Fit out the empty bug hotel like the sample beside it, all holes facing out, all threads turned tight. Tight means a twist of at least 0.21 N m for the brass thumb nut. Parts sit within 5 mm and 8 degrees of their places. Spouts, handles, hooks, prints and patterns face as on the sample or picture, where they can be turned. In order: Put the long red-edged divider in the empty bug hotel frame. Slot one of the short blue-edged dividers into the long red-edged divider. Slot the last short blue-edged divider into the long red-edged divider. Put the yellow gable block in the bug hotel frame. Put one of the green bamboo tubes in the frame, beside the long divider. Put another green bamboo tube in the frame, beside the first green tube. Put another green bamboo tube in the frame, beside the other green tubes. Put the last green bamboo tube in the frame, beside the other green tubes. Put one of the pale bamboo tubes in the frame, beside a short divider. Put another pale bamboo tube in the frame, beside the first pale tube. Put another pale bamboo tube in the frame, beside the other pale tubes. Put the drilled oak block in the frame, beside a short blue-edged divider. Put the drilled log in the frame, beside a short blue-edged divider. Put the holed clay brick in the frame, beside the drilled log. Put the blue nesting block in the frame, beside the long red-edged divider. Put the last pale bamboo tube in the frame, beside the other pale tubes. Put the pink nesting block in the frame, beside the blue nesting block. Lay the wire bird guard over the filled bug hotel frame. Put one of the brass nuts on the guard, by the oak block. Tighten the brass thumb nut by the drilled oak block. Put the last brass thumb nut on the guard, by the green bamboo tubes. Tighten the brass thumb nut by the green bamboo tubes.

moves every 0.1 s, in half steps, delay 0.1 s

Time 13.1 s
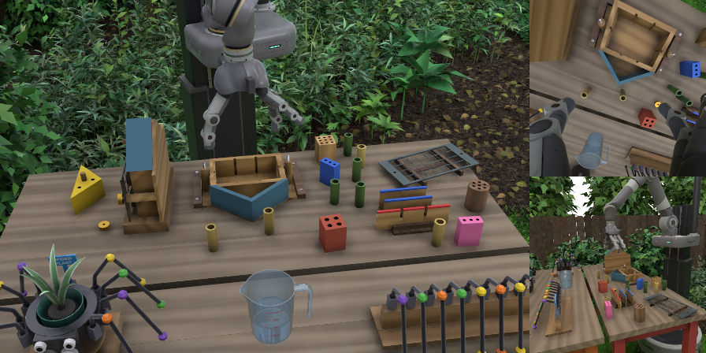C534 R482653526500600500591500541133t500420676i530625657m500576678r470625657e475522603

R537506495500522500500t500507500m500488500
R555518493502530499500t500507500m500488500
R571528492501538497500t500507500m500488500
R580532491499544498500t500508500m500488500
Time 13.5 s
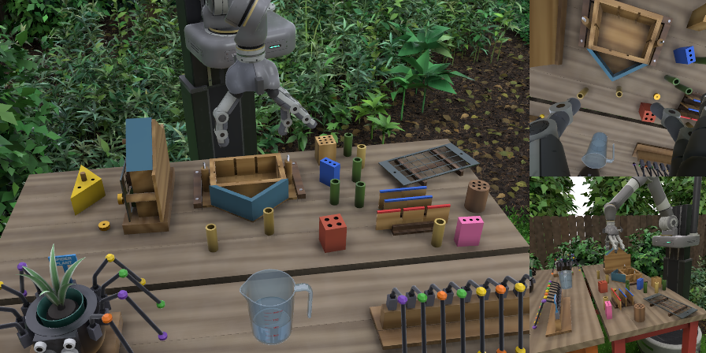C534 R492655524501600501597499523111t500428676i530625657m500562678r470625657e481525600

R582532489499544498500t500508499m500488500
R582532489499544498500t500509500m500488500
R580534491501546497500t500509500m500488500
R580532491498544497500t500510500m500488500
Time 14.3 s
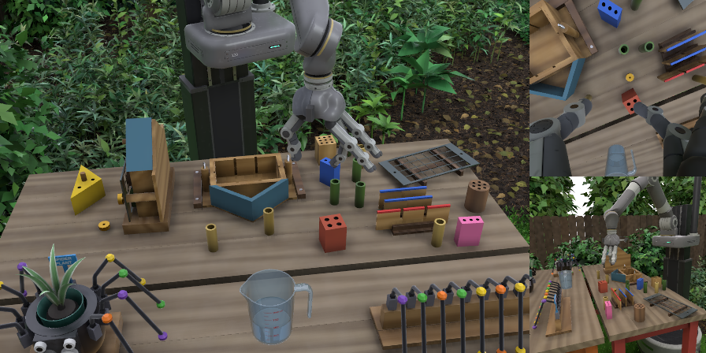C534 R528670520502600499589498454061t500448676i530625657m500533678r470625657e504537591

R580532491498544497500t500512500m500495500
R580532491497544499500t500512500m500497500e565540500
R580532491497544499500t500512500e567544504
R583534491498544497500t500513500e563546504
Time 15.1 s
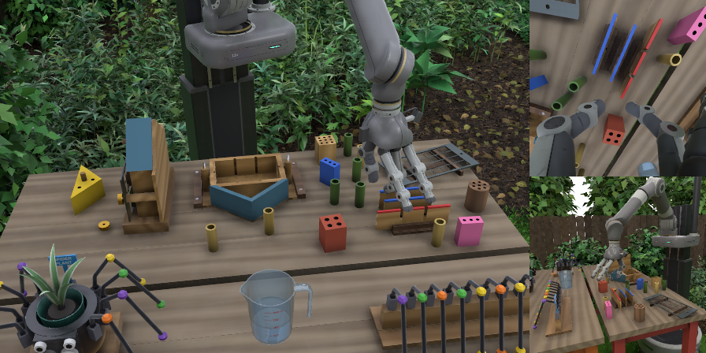C534 R564685515502600495538495408024t500470675i530623658m500517676r470623658e531560592

R564528492497536499500t500516495i500495504m500482492r500495504
R549524494496528498500t500501500i500501499m500502501r500501499
R536520496496518498500t500497503m500513505
R522514497499510498500t500494503
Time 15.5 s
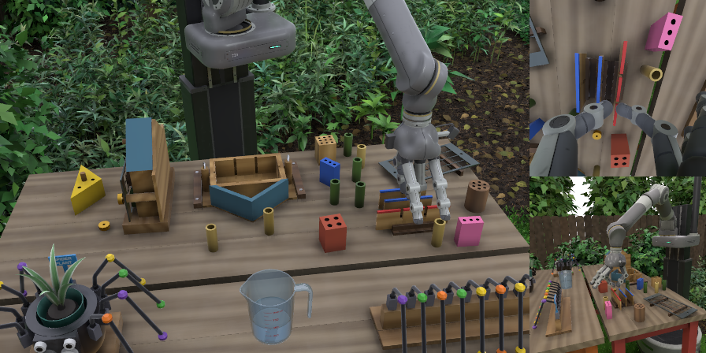C534 R578691514501600493514493401010t500479673i530622659m500512674r470622659e539570593

Rm500508502
Ri500501499r500501499
hold
Rm500499500
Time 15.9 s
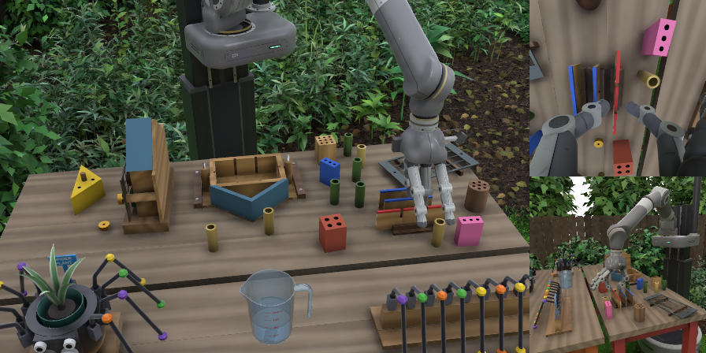C534 R579692513501600493511493401026t500475676i530624657m500523678r470624657e540571592

R500510500t500504500m500495500
R500524500500502500500
R500530500t500504500m500495500
R502528499t500504500m500495500
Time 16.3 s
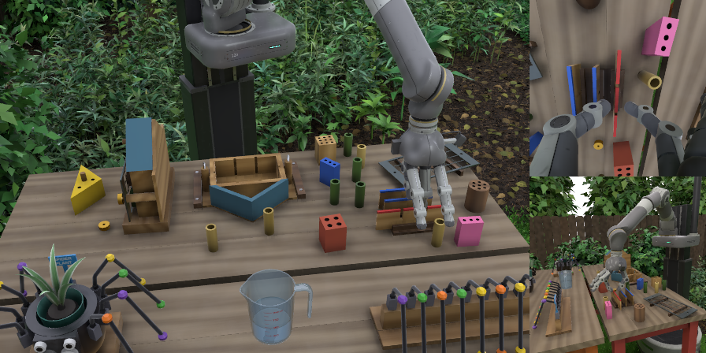C534 R579696513501600493510493401019t500478676i530624657m500519678r470624657e540574592

R500520500t500504500m500495500
R500516500t500504500m500495500
R501510502t500504500m500495500
R501504502t500504500m500495500
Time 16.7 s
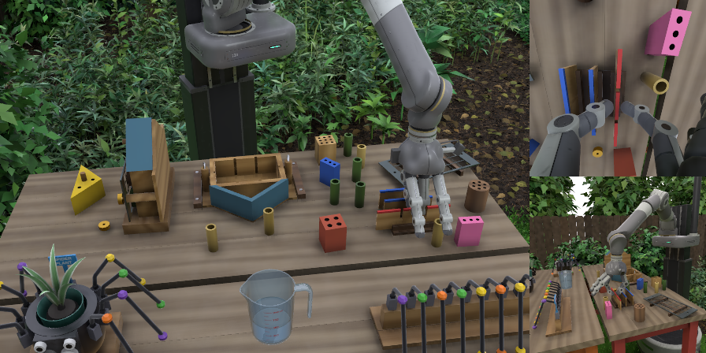C534 R580700513501600493510493401009t500482676i530624657m500514678r470624657e541576591

Rt500504500m500495500
Rt500504500m500495500
Rt500502499i500499501m500495498r500499501
Rt500506497i500496504m500489494r500496504
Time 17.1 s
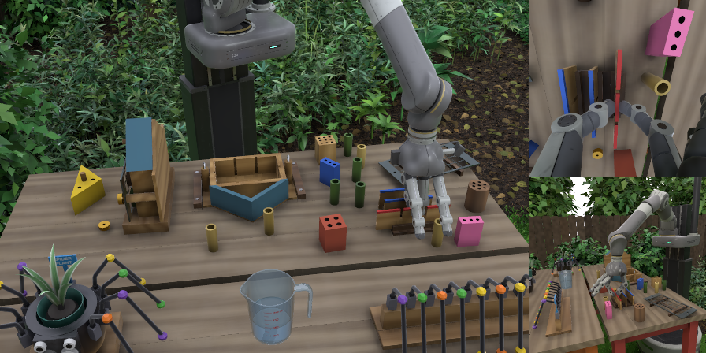C534 R580700513501600493510493401003t500485676i530624657m500510679r470624657e541576591

Rt500510495i500493506m500483491r500493506
R500488500i500492506r500492506
R498470501t500511496i500492506m500483493r500492506
R492454503i500492506m500483492r500492506
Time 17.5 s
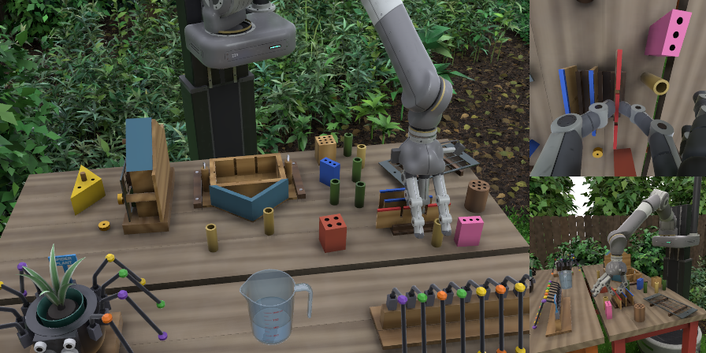C534 R580697513501600493510493401000t500485675i530616664m500509678r470616664e540574591

R483444507i500492505r500492505
R468444514i500492505r500492505
R450448523i500492505r500492505
R436460530i500492505r500492505
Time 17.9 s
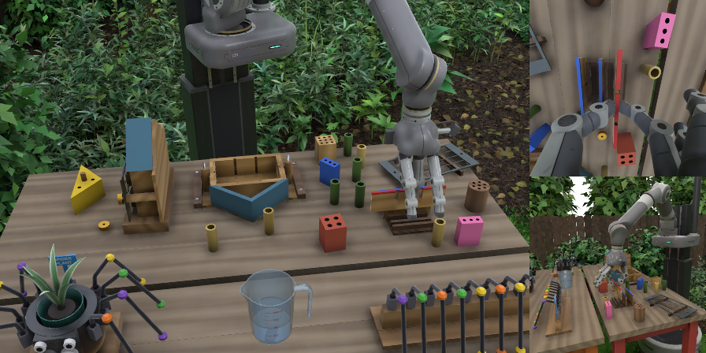C534 R573685517501600493510493401000t500486675i530606670m500509678r470606670e536561596

R425474535i500492505r500492505
R415486539i500492504r500492504
R410490542
R407490544
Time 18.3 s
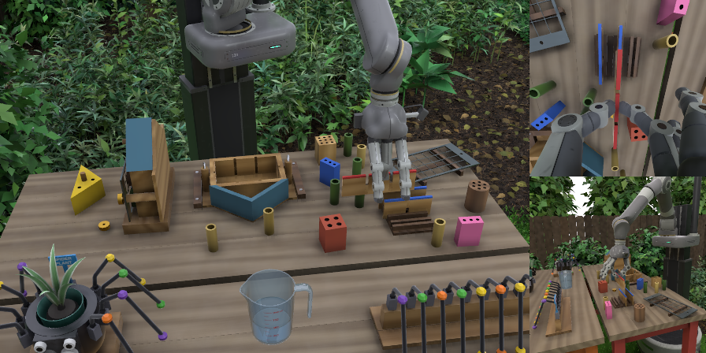C534 R554681525501600492510492401000t500486675i530597675m500509678r470597675e527547600

R404490544
R406492543e459456517
R409492543e459458517
R407490544e454460514
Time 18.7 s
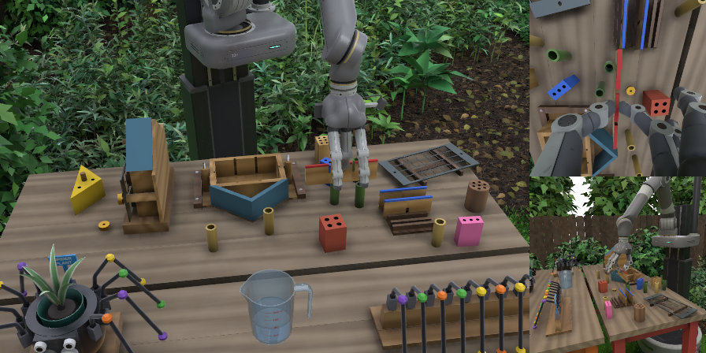C534 R533679535501600492510492401000t500486675i530596676m500509678r470596676e517536604

R406490543e451462513
R406492543e449466514
R407492544e448468515
R407490544e448468515
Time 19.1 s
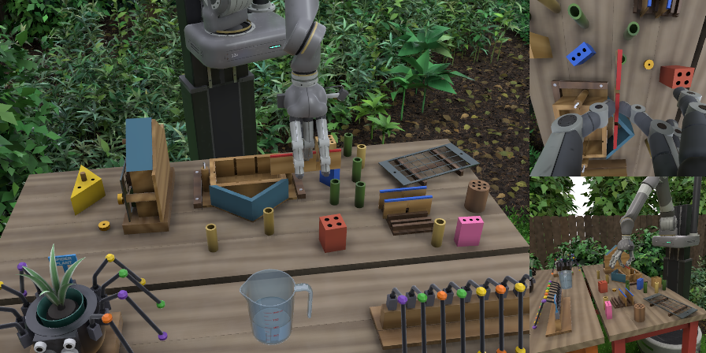C534 R512677545501600492510492401000t500486675i530596676m500509678r470596676e505528607

R407490544e448470515
R407492544e448474515
R408492541e448478515
R419498537e456484510
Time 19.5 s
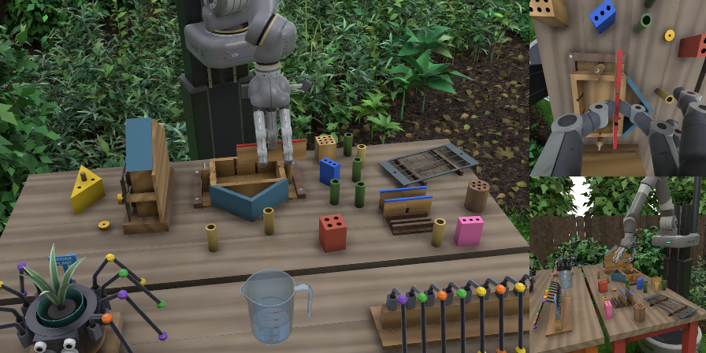C534 R491675555501600493510492401000t500486675i530596676m500509678r470596676e492521611

R436508530
R457520521
R474528512
R486534507
